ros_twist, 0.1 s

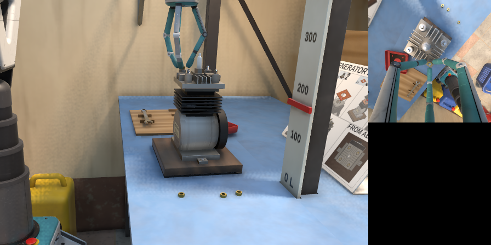R 549 -165 1015, 5 -4 -100, -98 -18 -4, 19, tips 0 -16 200, 14 8 200, -14 8 200. Camera 443 -1052 1121, 13 95 -29, 99 -12 5

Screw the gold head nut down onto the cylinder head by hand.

twist: {linear: {x: 0.006, y: 0.002, z: 0.002}, angular: {x: -0.13, y: 0.10, z: 2.18}}
gripper: {position: 0.019}
thumb: {thumb_x: 0.000, thumb_y: 0.000, thumb_z: 0.000}
index: {index_x: 0.000, index_y: 0.000, index_z: 0.000}
middle: {middle_x: 0.000, middle_y: 0.000, middle_z: 0.000}
